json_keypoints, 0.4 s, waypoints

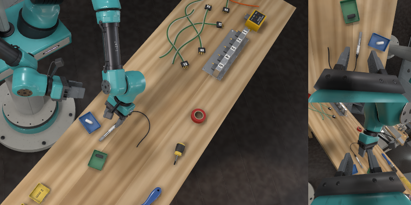R 542 19 215, 54 79 -30, 75 -29 59, 40. L 667 83 110, 7 -42 -90, -99 -16 0, 50. Camera 1124 -345 1451, -27 39 -88, 64 76 14
{"right": {"points": [477.3, -75.3, 251.0, 518.9, 28.0, 197.1, 564.4, 10.6, 232.7]}, "left": {"points": [658.8, 133.1, 218.1, 633.2, 76.9, 109.5, 701.8, 88.3, 109.7]}}

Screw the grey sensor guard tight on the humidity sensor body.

{"done": true}
